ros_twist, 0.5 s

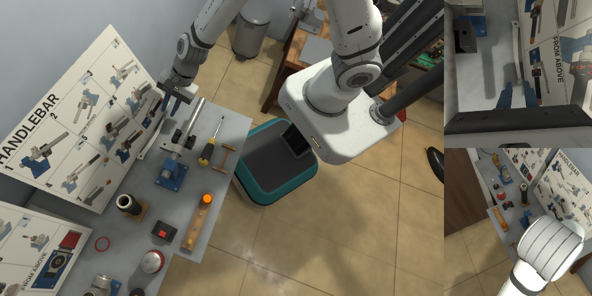R 543 -219 55, 44 11 -89, 57 -80 19, 22. Camera 685 174 745, -30 -26 -92, -85 52 13

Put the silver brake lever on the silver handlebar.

twist: {linear: {x: 0.001, y: 0.000, z: -0.006}, angular: {x: -0.01, y: 0.00, z: 0.00}}
gripper: {position: 0.022}
